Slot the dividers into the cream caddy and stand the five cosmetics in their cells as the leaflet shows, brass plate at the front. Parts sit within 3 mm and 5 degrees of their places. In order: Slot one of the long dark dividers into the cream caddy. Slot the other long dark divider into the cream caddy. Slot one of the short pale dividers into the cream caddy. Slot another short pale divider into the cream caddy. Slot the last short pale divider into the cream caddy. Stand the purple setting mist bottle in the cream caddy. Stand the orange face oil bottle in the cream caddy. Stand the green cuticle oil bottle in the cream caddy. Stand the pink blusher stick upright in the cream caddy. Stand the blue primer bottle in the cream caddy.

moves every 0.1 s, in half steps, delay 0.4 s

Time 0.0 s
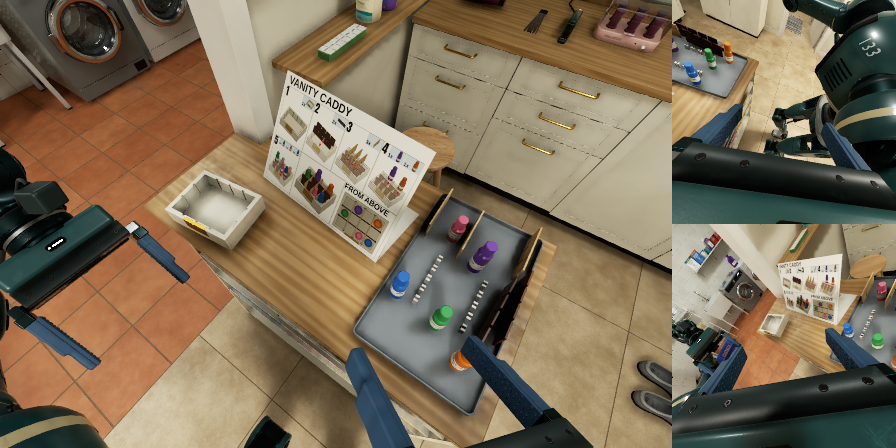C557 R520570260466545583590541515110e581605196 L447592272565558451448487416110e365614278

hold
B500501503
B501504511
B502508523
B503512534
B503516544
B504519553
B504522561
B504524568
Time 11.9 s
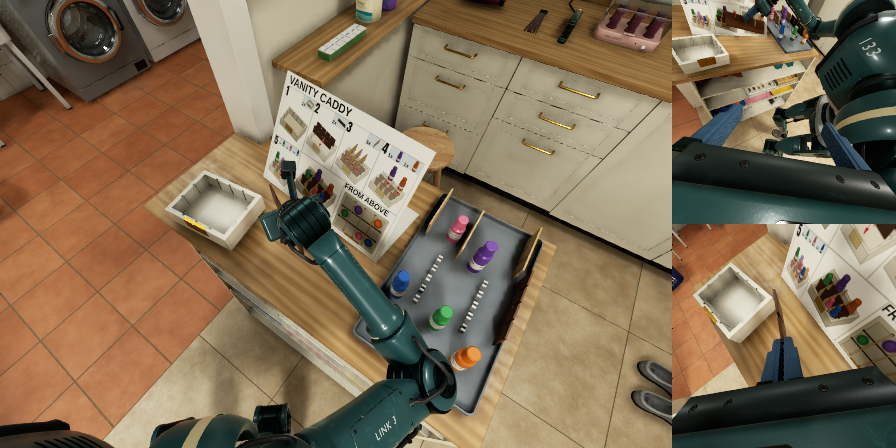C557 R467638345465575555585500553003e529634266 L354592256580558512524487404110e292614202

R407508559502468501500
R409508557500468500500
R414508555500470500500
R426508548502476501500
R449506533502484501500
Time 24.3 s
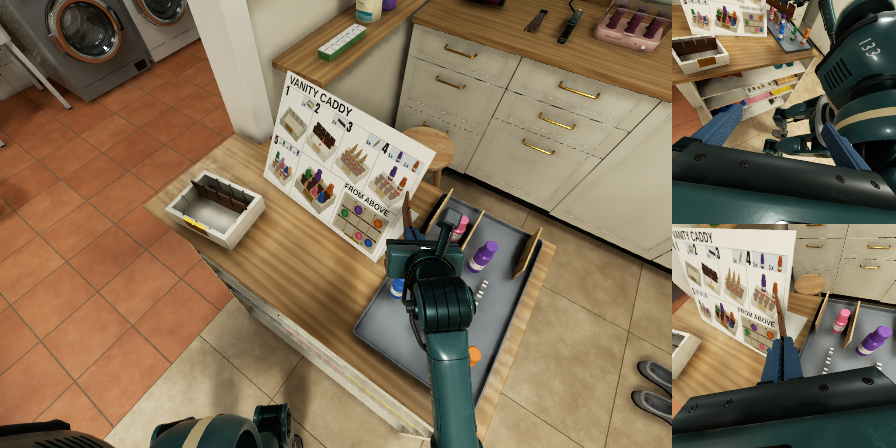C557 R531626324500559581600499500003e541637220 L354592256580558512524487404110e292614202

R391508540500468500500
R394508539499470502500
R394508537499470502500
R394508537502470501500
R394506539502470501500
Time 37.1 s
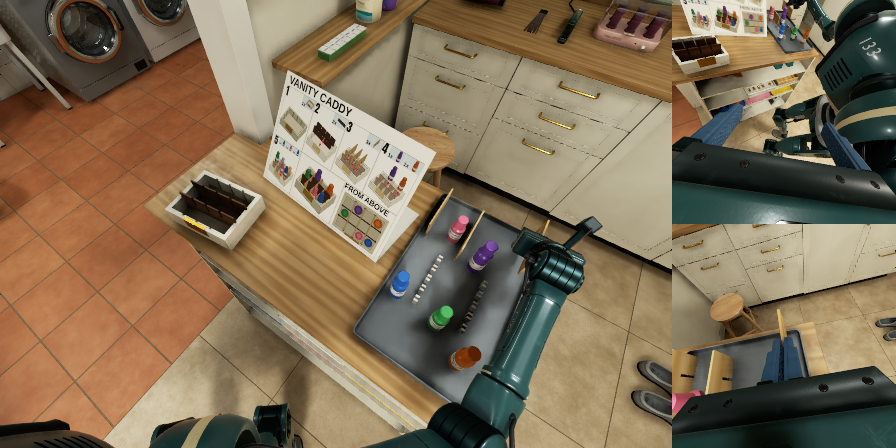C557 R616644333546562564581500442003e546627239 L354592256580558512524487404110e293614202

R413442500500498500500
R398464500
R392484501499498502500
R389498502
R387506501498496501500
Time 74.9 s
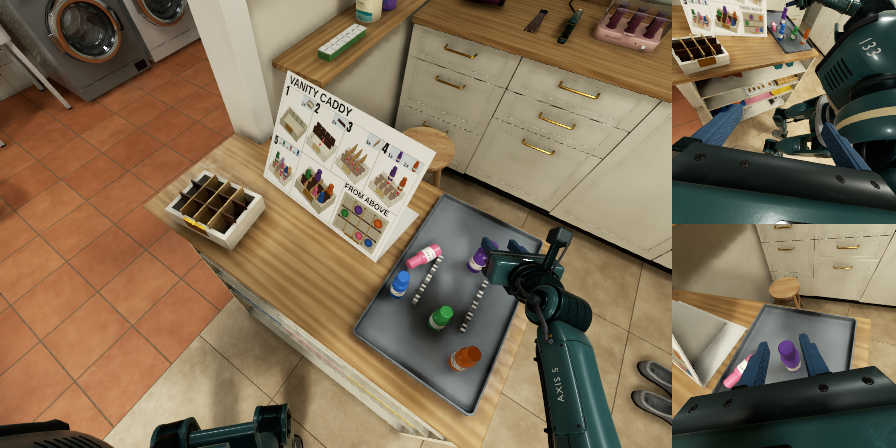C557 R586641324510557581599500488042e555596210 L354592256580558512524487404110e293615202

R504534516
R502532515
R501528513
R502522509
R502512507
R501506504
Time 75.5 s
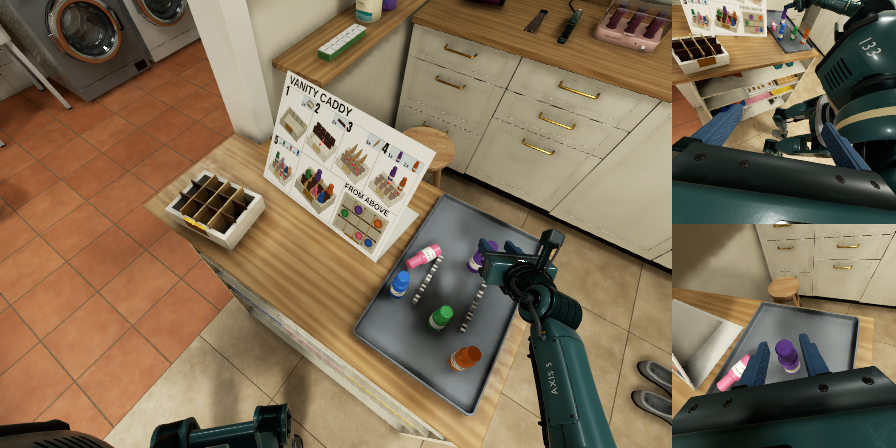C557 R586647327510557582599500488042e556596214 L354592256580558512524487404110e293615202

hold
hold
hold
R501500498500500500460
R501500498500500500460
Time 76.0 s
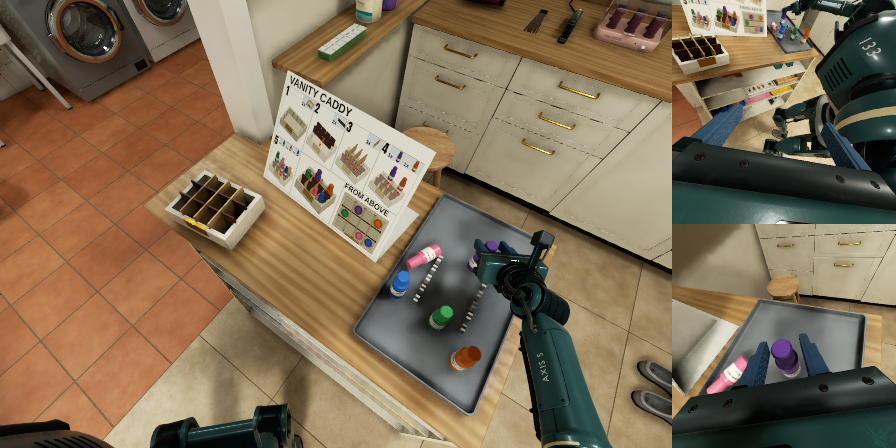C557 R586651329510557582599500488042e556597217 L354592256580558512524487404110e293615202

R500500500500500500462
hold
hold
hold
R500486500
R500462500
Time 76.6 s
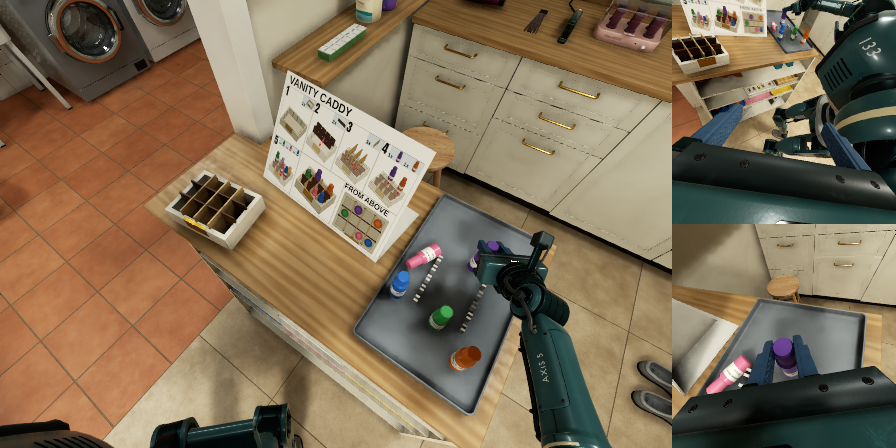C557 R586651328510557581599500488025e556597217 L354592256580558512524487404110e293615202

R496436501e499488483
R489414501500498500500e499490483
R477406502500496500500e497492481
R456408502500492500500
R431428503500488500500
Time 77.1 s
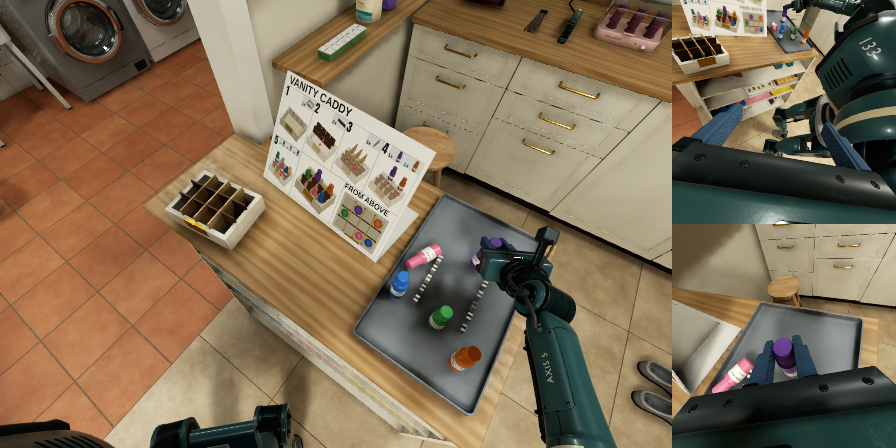C557 R586641328510557581599500488025e556595215 L354592256580558512524487404110e292615202

R410452504500484500500
R399476505500480500500
R392492507502478501500e499504498
R390502508501480502500e501504504
R391504511499480502500e503498513
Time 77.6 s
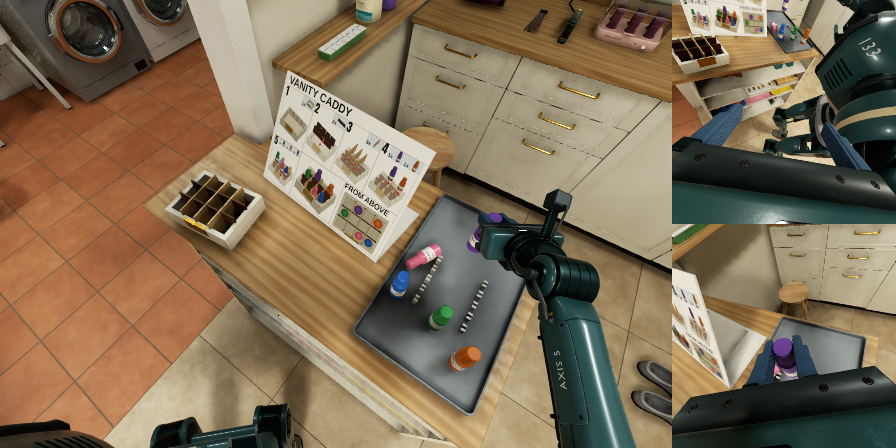C557 R571623329503558582600499497025e555592210 L354592256580558512524487404110e292614202

R391506517500478500500e505494526
R392506522500476500500e506494537
R393506524500478500500e505500543
R393504526500478500500
R396504531500476500500
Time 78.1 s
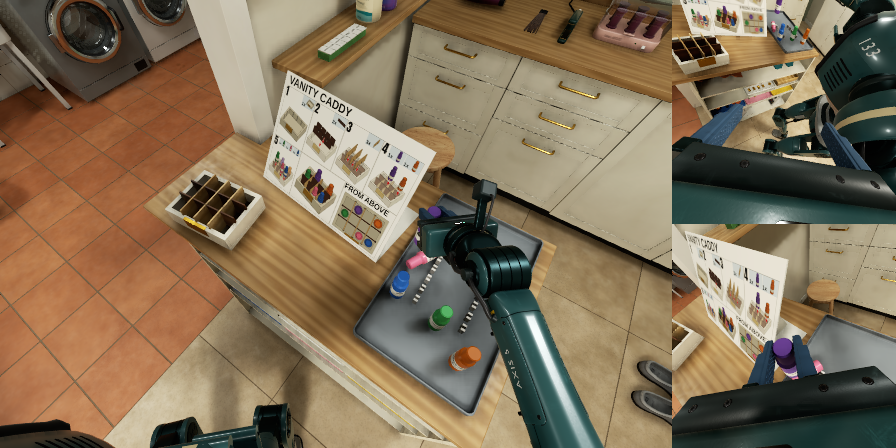C557 R542622332487557581599499516025e556592213 L354592256580558512524487404110e292614202

R397506533500476500500
R398506538499478502500
R399506540500476500500
R402504545500476500500
R403504548500478500500
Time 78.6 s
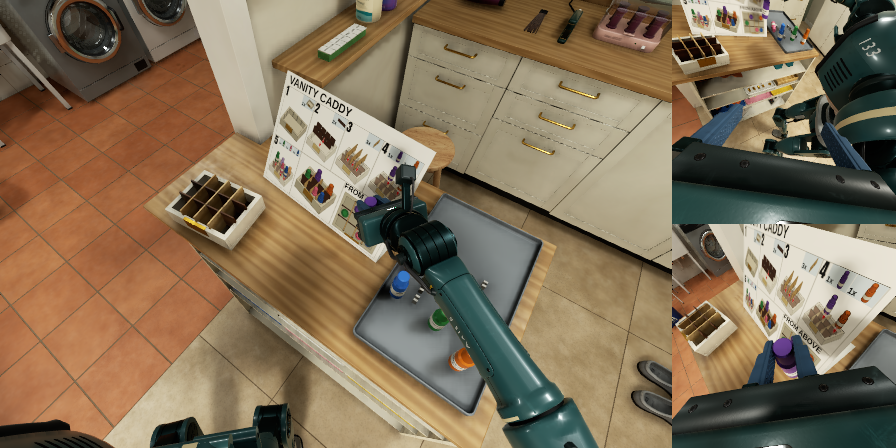C557 R510624341468557575592500539025e557591228 L354592256580558512524487404110e292614202

R403504548500476500500
R404506546500476500500
R406506546502478501500e461494587 Le500498500
R406504546502478501500
R406502546500476500500
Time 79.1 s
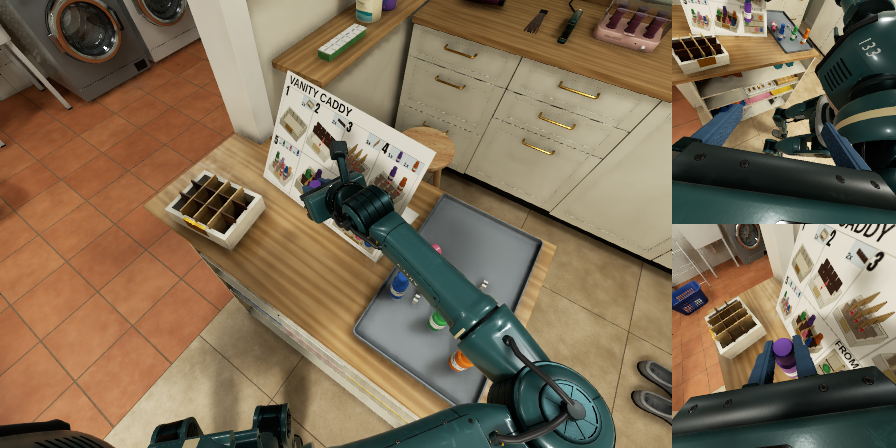C557 R483626354452558566581500559025e552591253 L354592256580558512524487404110e292615202

R406506546500476500500
R406504546500478500500
R406506546500478500500
R408504545502478501500
R413504542502478501500
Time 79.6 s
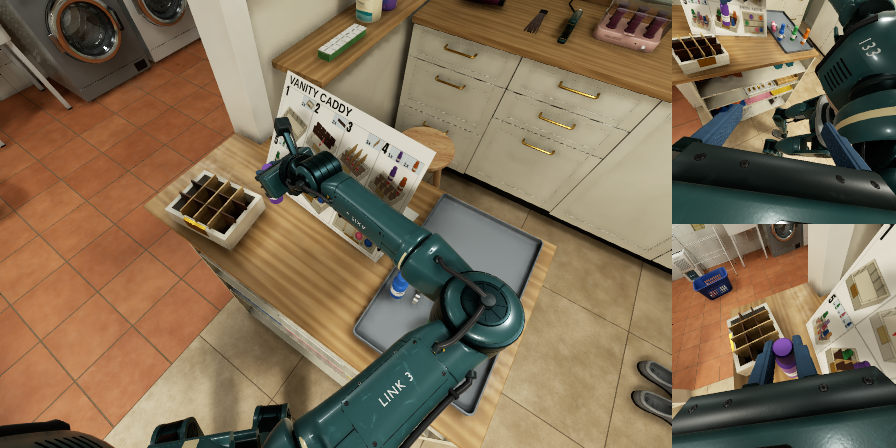C557 R456628367438558553565500576025e538591276 L354592256580558512524487404110e292614202

R430504536500482500500
R449502525500488500500
R471500513500494500500
R488500505
hold
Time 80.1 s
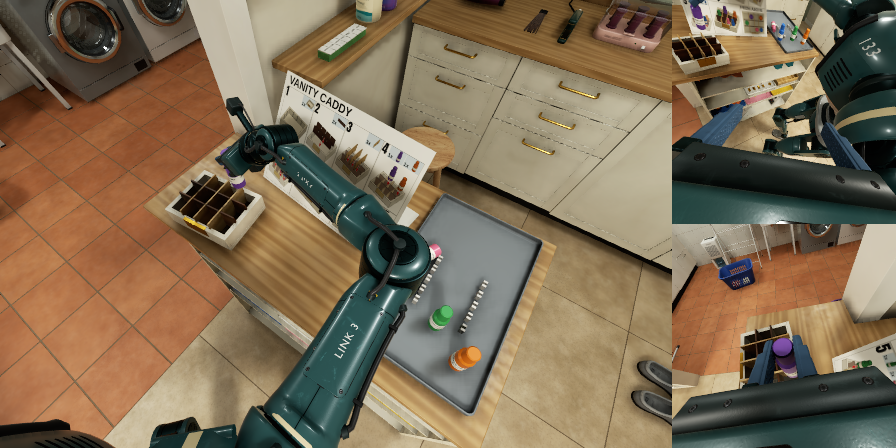C557 R435629377429558541550500586025e517596294 L354592256580558512524487404110e292614202

hold
hold
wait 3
R482500503
R463504506
R452506507502500501500
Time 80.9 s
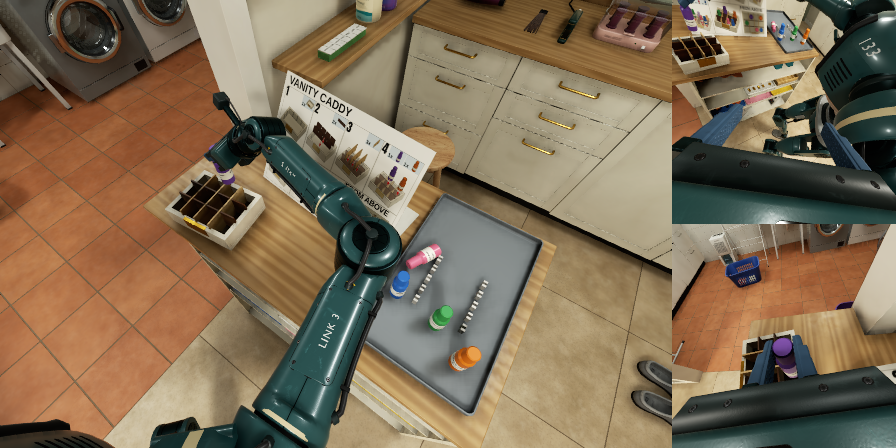C557 R431629379428558539548500588025e513597296 L354592256580558512524487404110e292614202

R457508506
R474514503
R489520501
R498530501
R500538500
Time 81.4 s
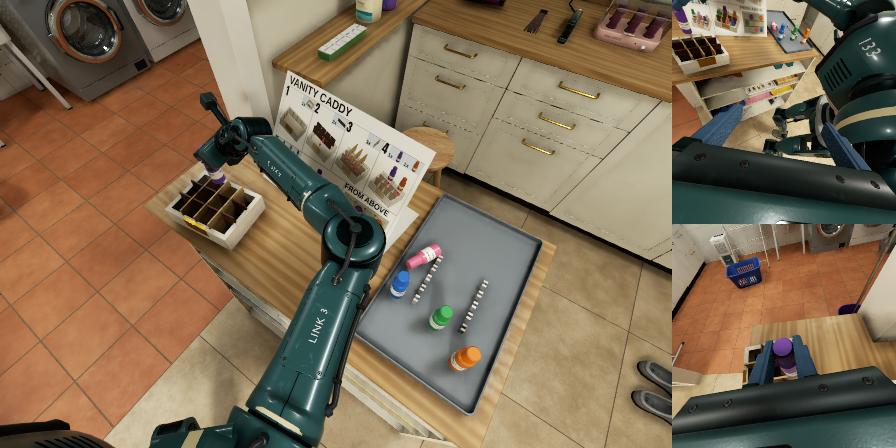C557 R421631380428557539548500588025e506597298 L354592256580558512524487404110e292614202

R500542500
R500544500
R500544500
R500542500
R500532500
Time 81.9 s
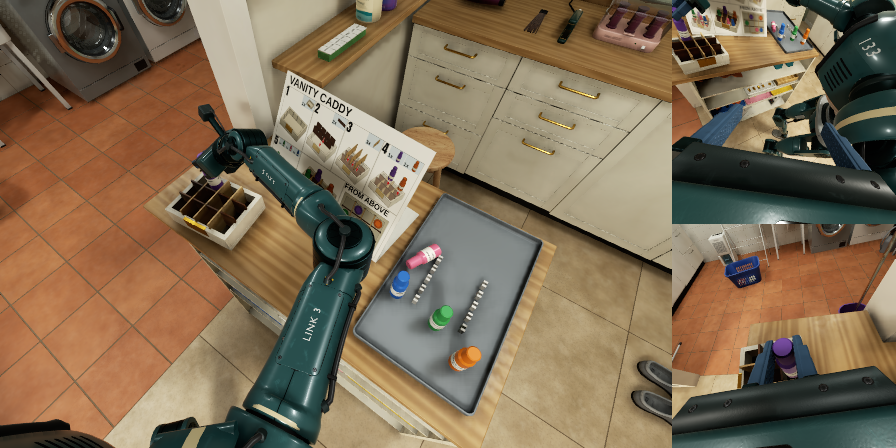C557 R421640381428557539548500588025e504602299 L354592256580558512524487404110e292614202

R500520500
hold
R500502500
hold
hold
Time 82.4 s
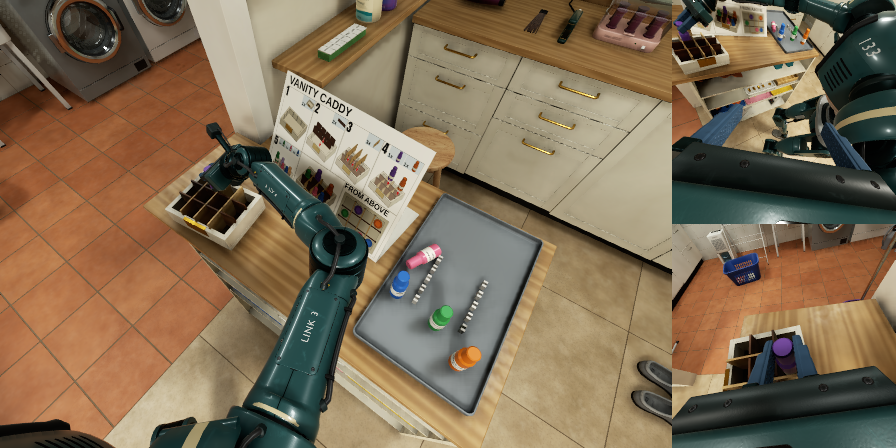C557 R421649381428557539548500588025e503607298 L354592256580558512524487404110e292614202

R501500498500500500517
hold
hold
hold
R499496502
R499474502e503478503
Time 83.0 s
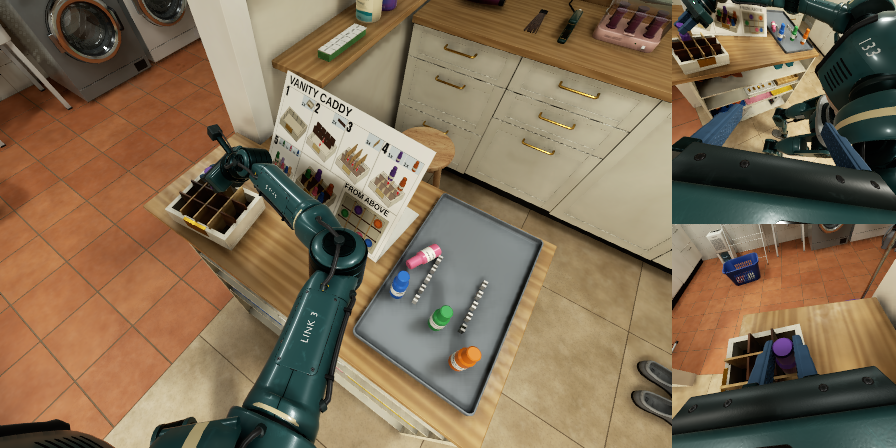C557 R421649380428557539548500588029e503607298 L354592256580558512524487404110e292614202

R503448497
R524434482
R545436465498502499500
R568462451498506499500
R582492438498506499500
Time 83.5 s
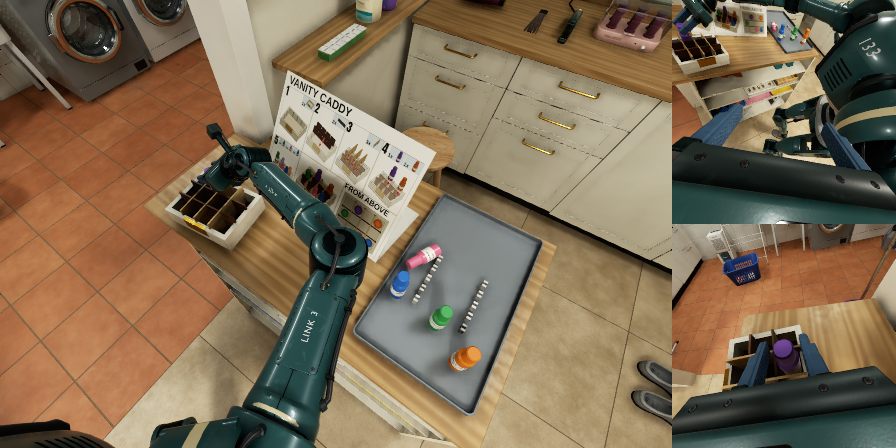C557 R421643381428557540548500588042e504603298 L354592256581558512524487404110e293614202

R587506433498506499500
R587506433500506500500
R588506431500506500500
R590508432498506499500
R590508432499506498500
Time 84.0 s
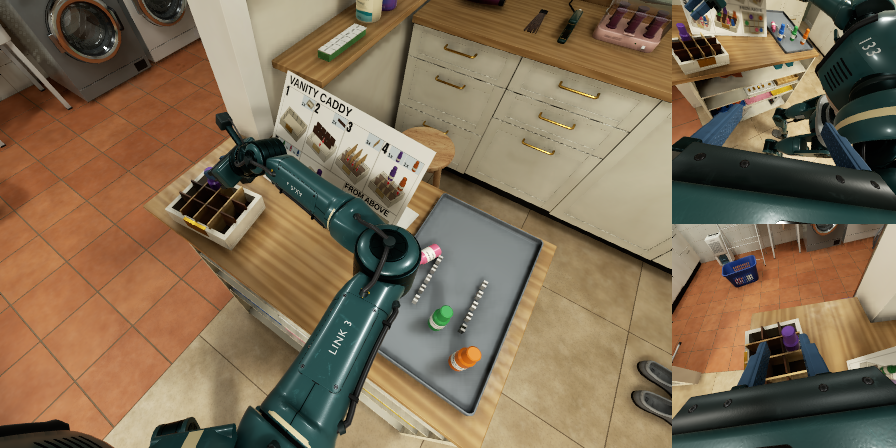C557 R439635367430558543552500585042e527596287 L354592256581558512524487404110e293614202

R587508433499506498500
R587506433498506499500
R587506433498506499500
R590508432499506498500
R590508432499506498500
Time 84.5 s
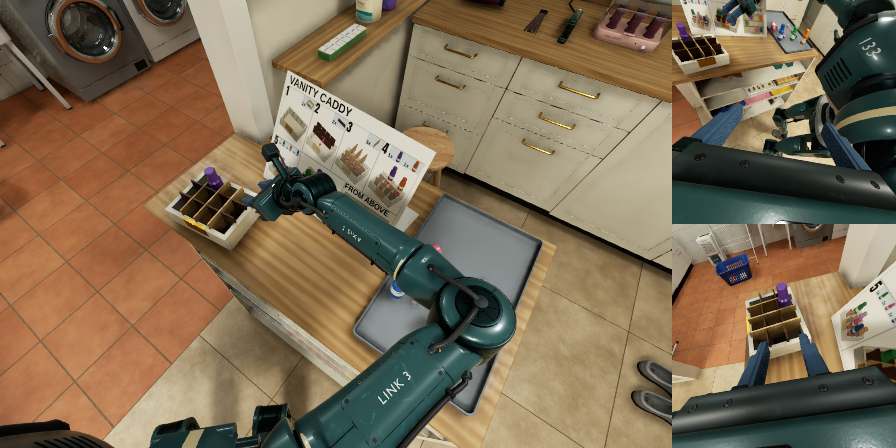C557 R464637348434559547558500581042e547594264 L354592256581558512524487404110e293614202

R589508434498506499500
R589506434498506499500e514486398
R590506432498506499500e506490396
R587506433498506499500e500496398
R589506434499506498500
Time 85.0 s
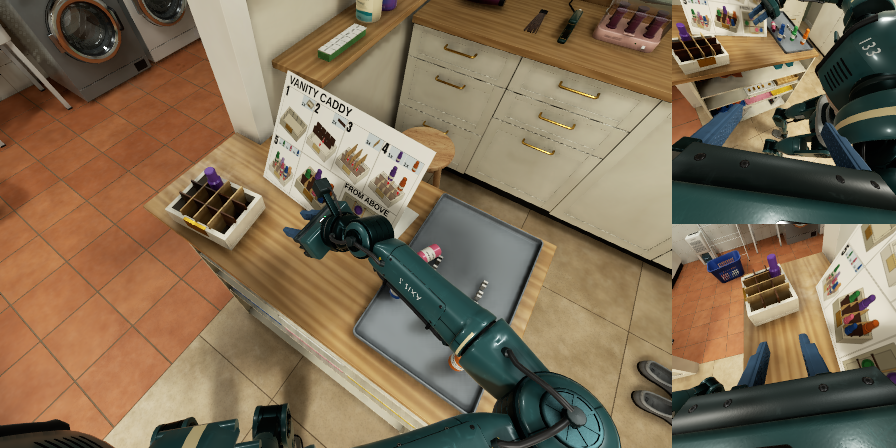C557 R488638330438559551563500577042e556590237 L354592256581558512524487404110e293614202

R587508433499508498500
R589506434500508500500
R589506434500506500500
R589506436499506498500
R589508436499506498500
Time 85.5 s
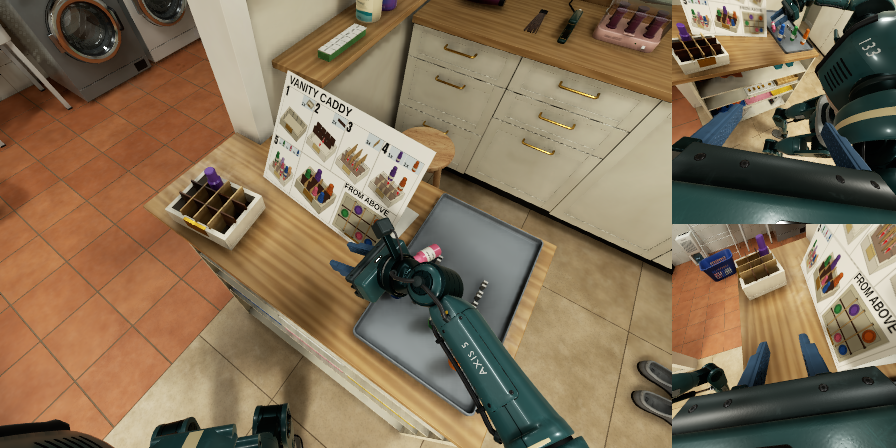C557 R510639313442561554568500573042e555588209 L354592256580558512524487404110e293614202

R587506433498506499500e476512445
R589506434498508499500e476512454
R589506434498508499500e479508463
R587506433498506499500e483506472
R584506437498506499500e488508482
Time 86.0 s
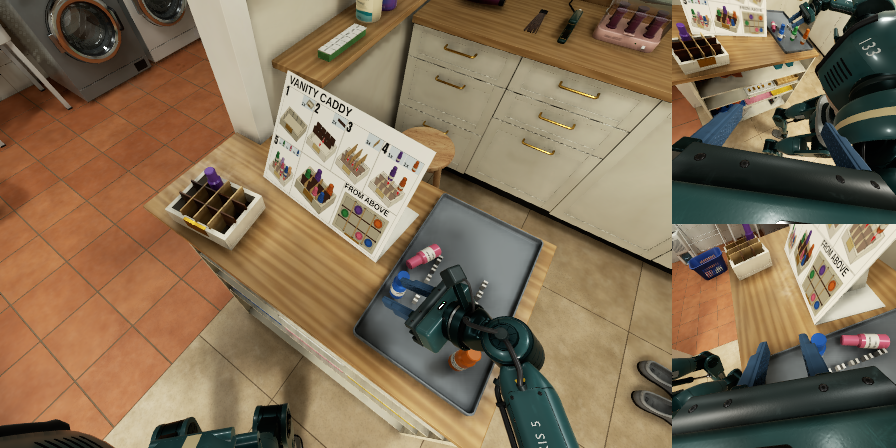C557 R537641292446561558573500568042e548590190 L354592256581558512524487404110e292614202

R579506441499506498500
R560506457499506498500
R539504472
R520502487
R507500496
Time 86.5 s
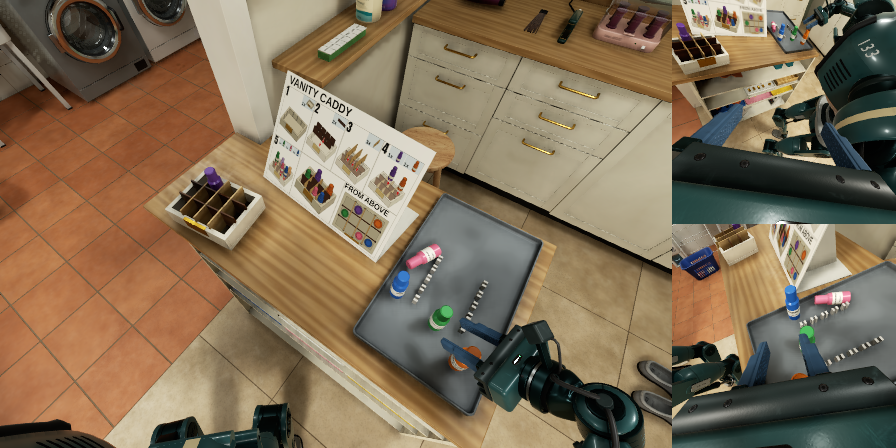C557 R558642276450562560577500564042e544592183 L354592256581558512524487404110e292614202

hold
hold
hold
R493516504
R487530509
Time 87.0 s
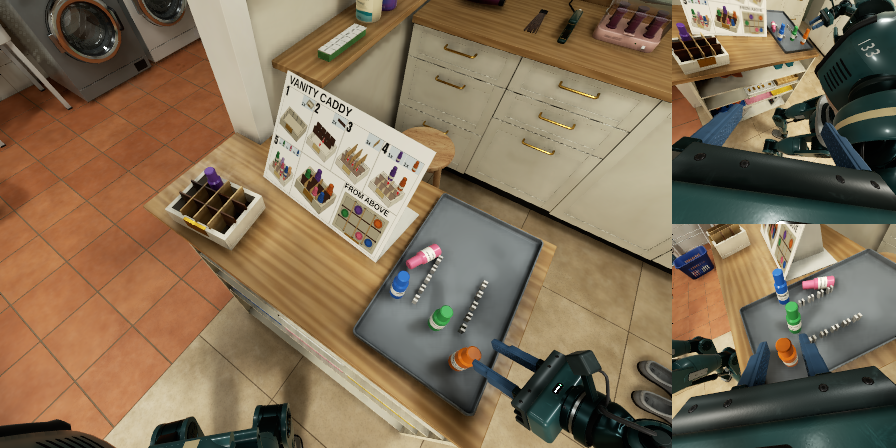C557 R566643271452563561578500562042e543592183 L354592256581558512524487404110e292614202

R486534513
R489532511
R493528510
R493522509
R496514505
R499506502
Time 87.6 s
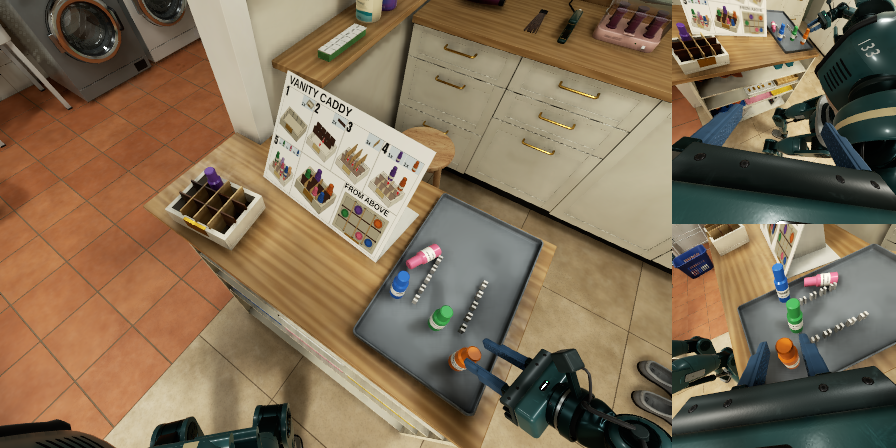C557 R563650273452563561578500562042e544595184 L354592256580558512524487404110e292614202

R500502500
hold
hold
hold
R500500500498500499460
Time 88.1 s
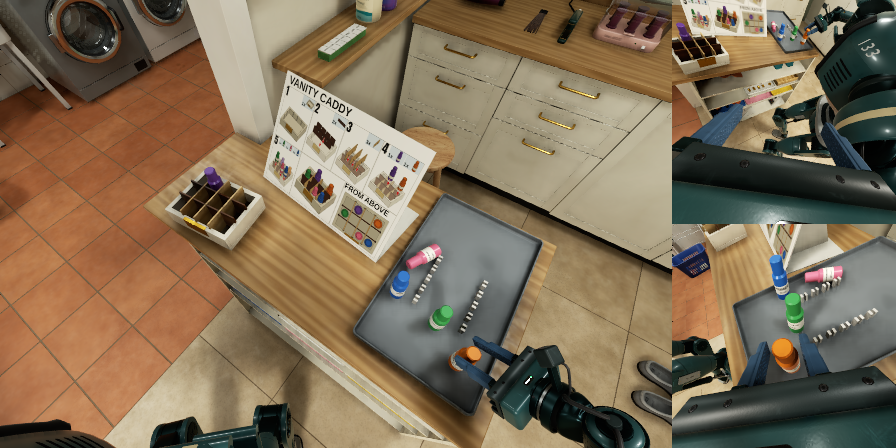C557 R562653274452563561578500562042e545596185 L354592256580558512524487404110e292614202

R500500500498500499460
R500500500500500500463
hold
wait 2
R500486500
R500462500
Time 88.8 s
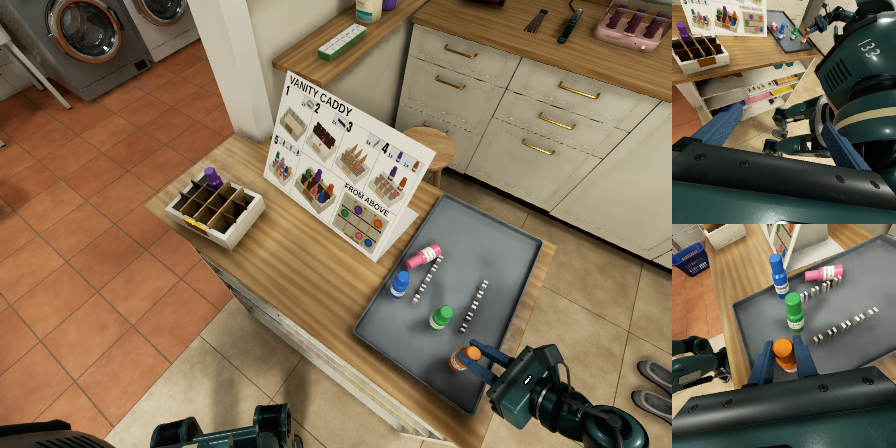C557 R562653274452563561578500562025e545596185 L354592256580558512524487404110e292614202

R497436503
R489414509
R473412522e496476493
R452424538e498478499
R435448552502498501500
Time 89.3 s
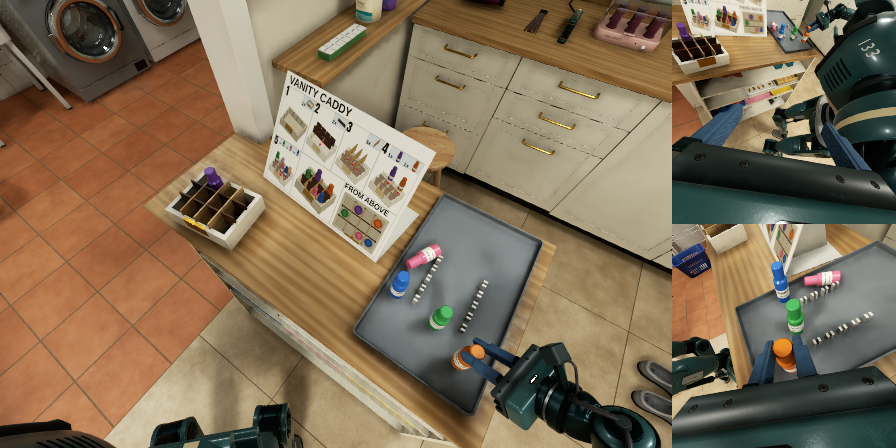C557 R562643274452564561578500562025e544592183 L354592256580558512524487404110e292614202

R422474561
R419490565501496502500
R417500566
R417504566500498500500
R417504566500498500500
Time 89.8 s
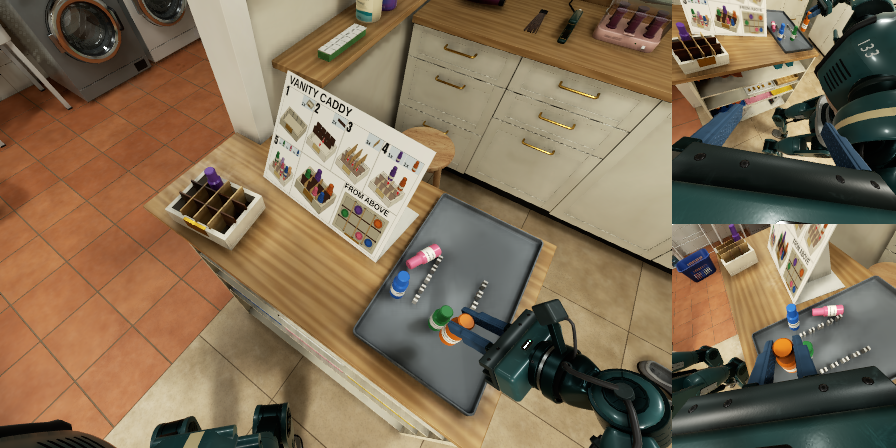C557 R548629286452564560578500563025e544585184 L354592256580558512524487404110e292614202

R417504566500498500500
R417504566500498500500
R418502564500496500500
R418502564e522506583
R417504566502498501500
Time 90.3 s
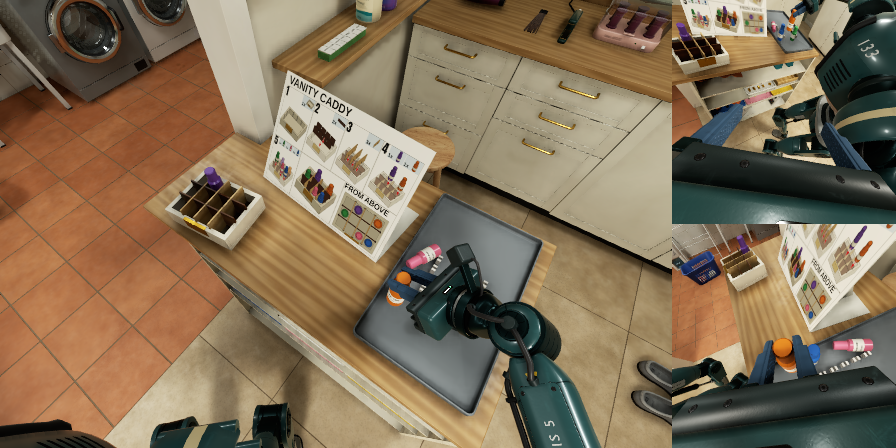C557 R525629304449563558576500565025e551582198 L354592256580558512524487404110e292614202

R419502566502498501500
R419504566500498500500
R416502568500498500500
R417504566500498500500
R419504566500498500500
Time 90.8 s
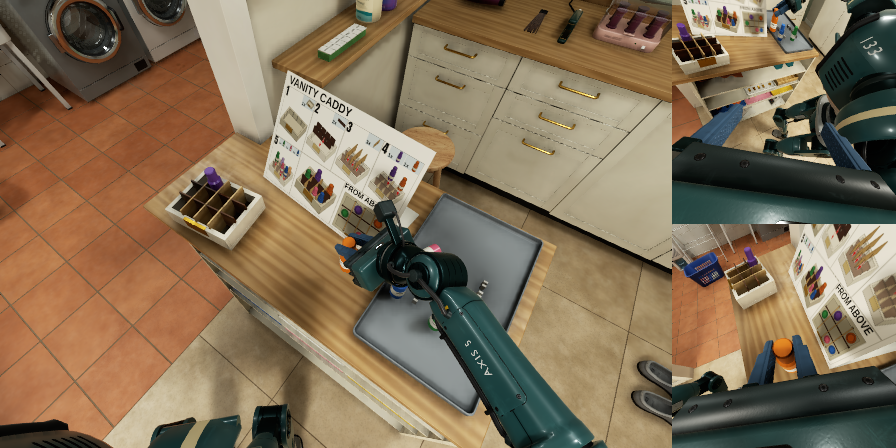C557 R502630322447563557574501567025e556583221 L354592256580558512524487404110e293615202

R419502566500498500500
R419502566
R417502566502498499500
R419502566
R419502566500498500500
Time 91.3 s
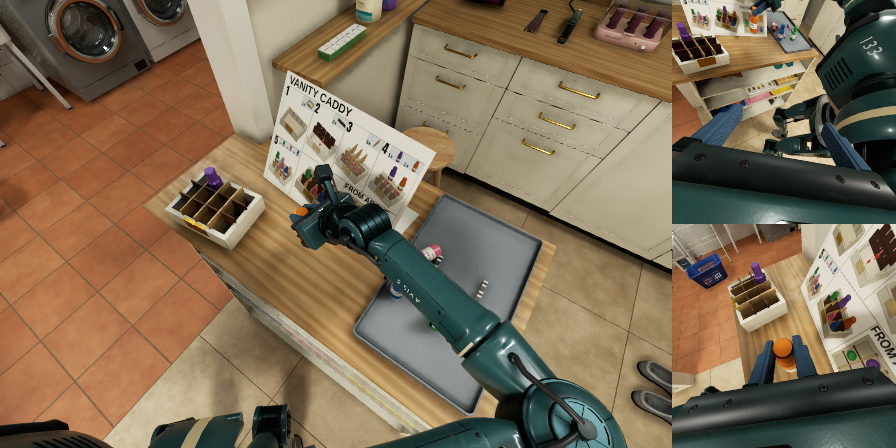C557 R477631342446563555572501569025e553593250 L354592256580558512524487404110e293614202

R419504566500496500500
R419504565
R424504562501498498500
R438502551
R459500536
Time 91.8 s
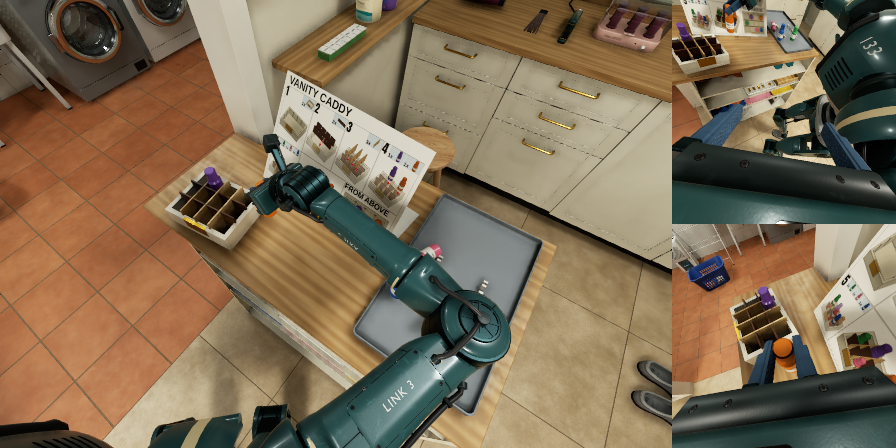C557 R456632359444563554570501571025e538602275 L354592256580558512524487404110e293614202

R478502521500500500500
R491500510
hold
hold
hold
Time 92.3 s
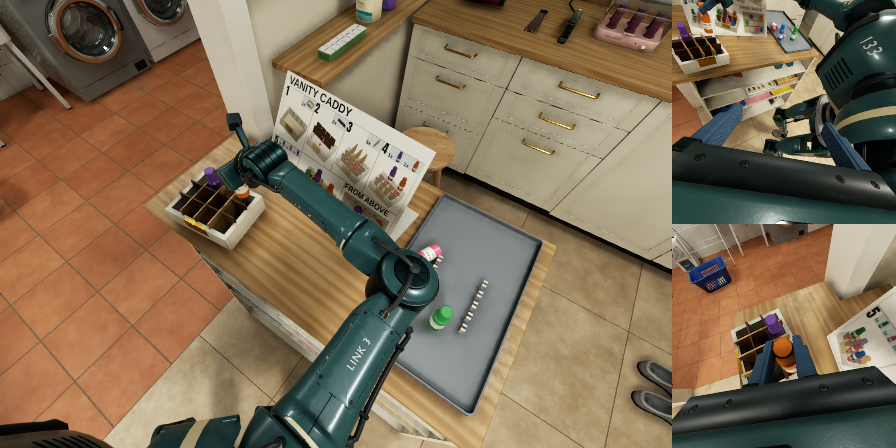C557 R441633371444563553569501572025e524605288 L354592256580558512524487404110e293614202

hold
R500500500
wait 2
R499506498
R499514498502498501500
R499524498
R500532500499500502500
R500542500e501510498
R500552500
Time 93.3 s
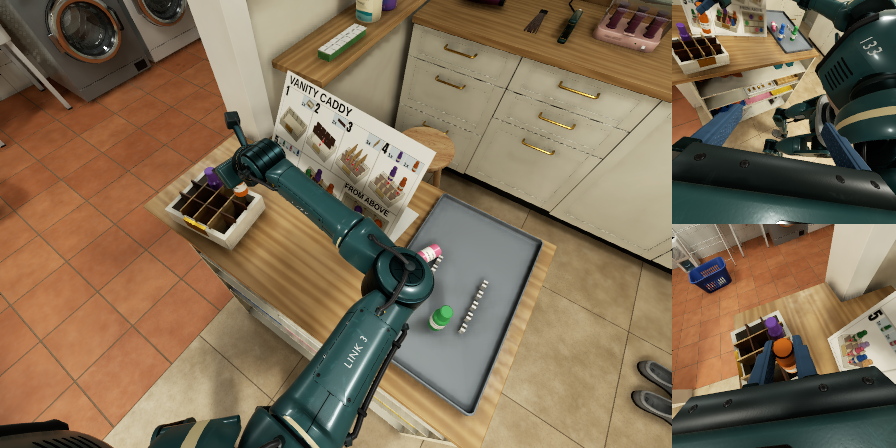C557 R441634371444563553569500572025e524605288 L354592256581558512524487404110e293614202

R502552501
R501548498
R501534498
R500520500
R500508500
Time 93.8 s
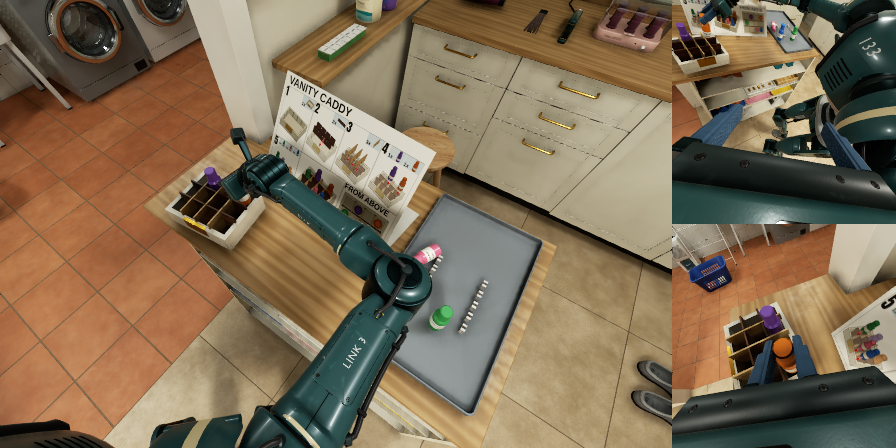C557 R441645371443563553569501573025e523610287 L354592256581558512524487404110e293614202

hold
hold
R500504500498500499517
hold
R500500500500500500500
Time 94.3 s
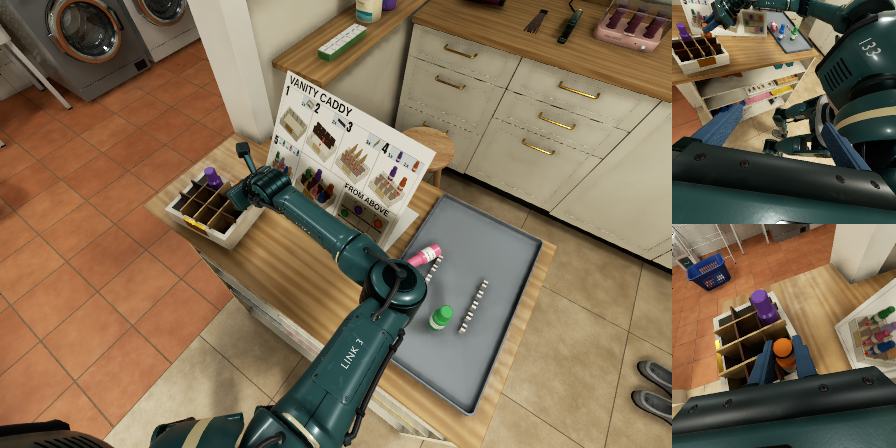C557 R441651371443562554569500572025e523612287 L354592256580558512524487404110e293614202

hold
R500496500
R500474500
R504448499
R523434486500502500500
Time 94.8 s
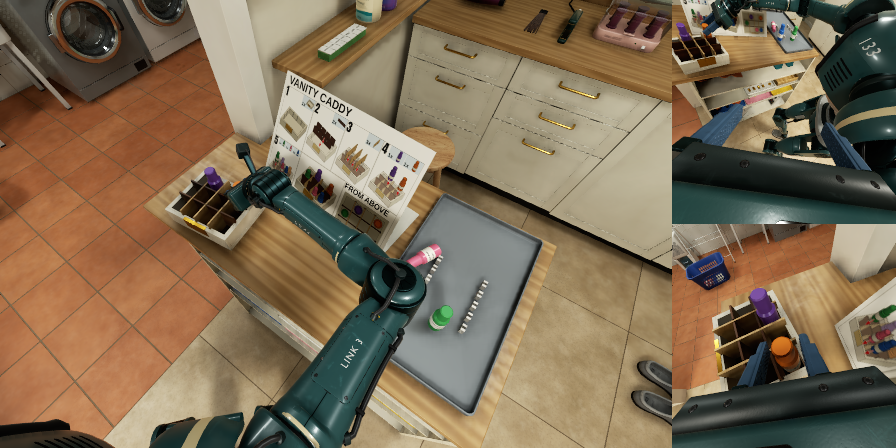C557 R441652371443563553569500573042e523612287 L354592256581558512524487404110e293614202

R544436471500504500500
R565462454500506500500
R580492444500508500500
R590508438500510500500
R590508438500508500500
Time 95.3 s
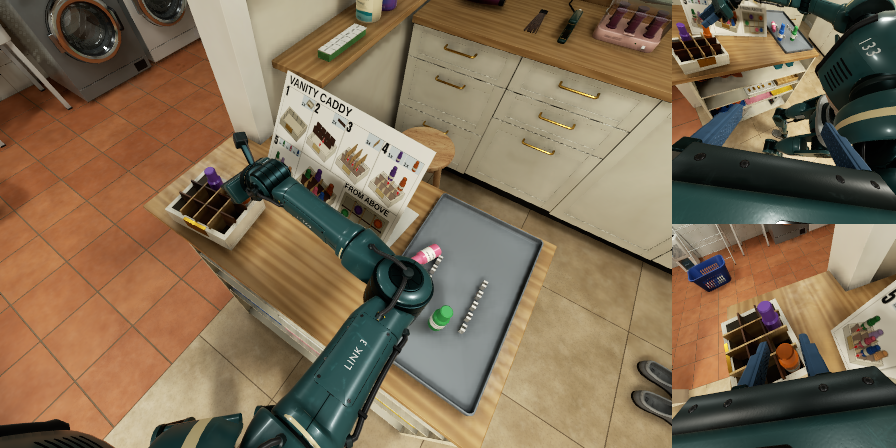C557 R446639368444563555570500571042e528606284 L354592256581558512524487404110e293614202

R588508438498508499500
R588508438498508499500
R590510438500508500500
R590510438500508500500
R588508438499508502500
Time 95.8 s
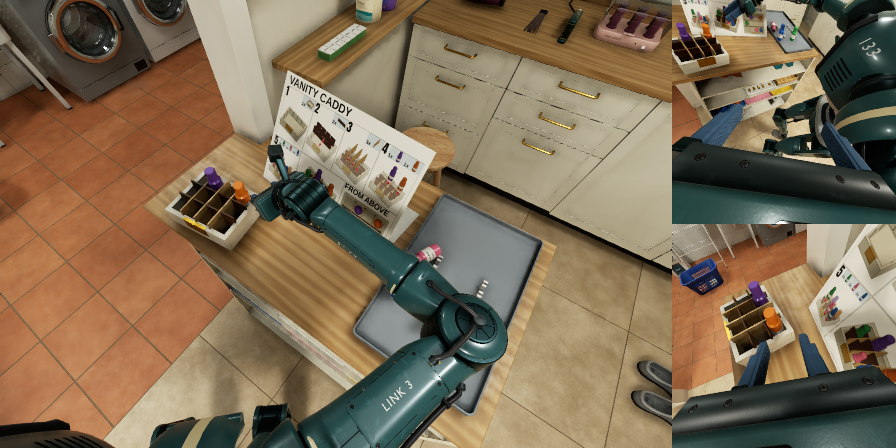C557 R469638351449563559576500565042e547601263 L354592256581558512524487404110e293614202

R588508440500510500500
R590508440498510499500e511452410
R590508438498508499500e502458413
R590506440500508500500e496466412
R590508440500508500500e492478410
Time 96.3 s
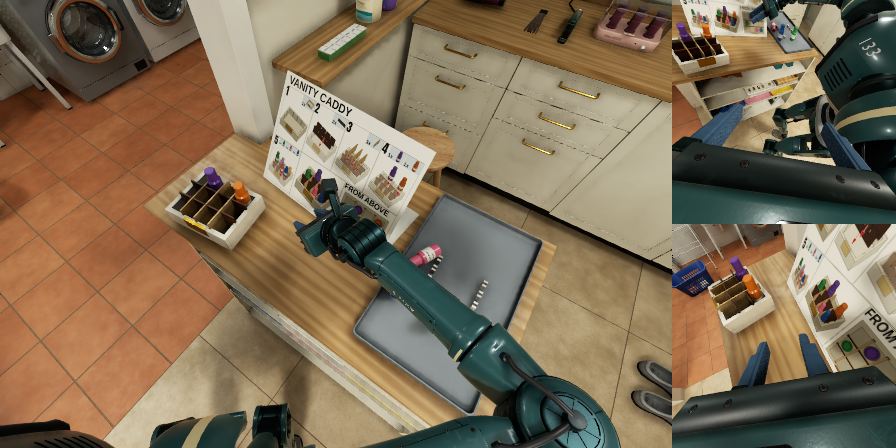C557 R494640334455562563581500558042e556588237 L354592256581558512524487404110e293614202

R590508440500508500500e489494414
R588508438500508500500e485508413
R588508438500508500500e481518414
R590508438500508500500
R590508438498508499500
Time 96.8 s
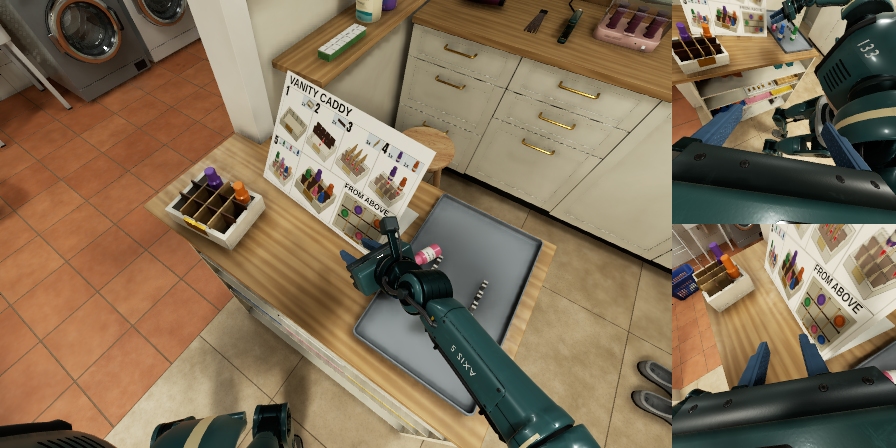C557 R519642317460563567586500551042e555580212 L354592256581558512524487404110e292614202

R588508440498508499500
R585508443501508498500
R579506448501508498500
R559504459500506500500
R539504473498504499500
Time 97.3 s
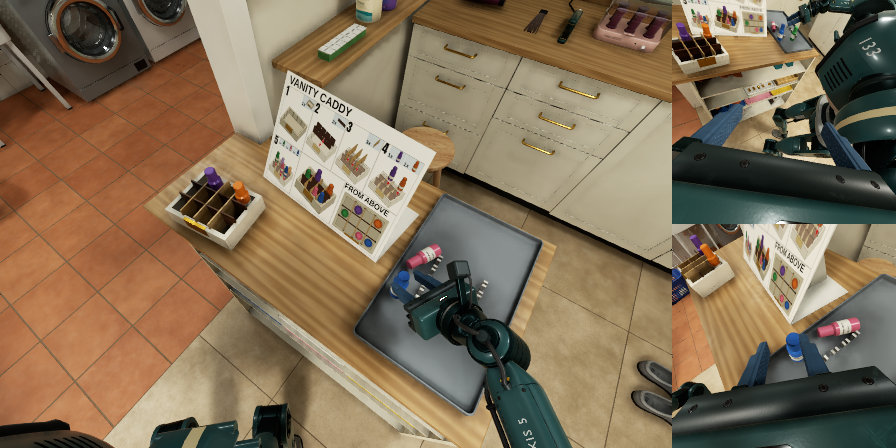C557 R541644301465563569589501545042e549586192 L354592256581558512524487404110e293614202

R520504487
R507502496
hold
hold
hold
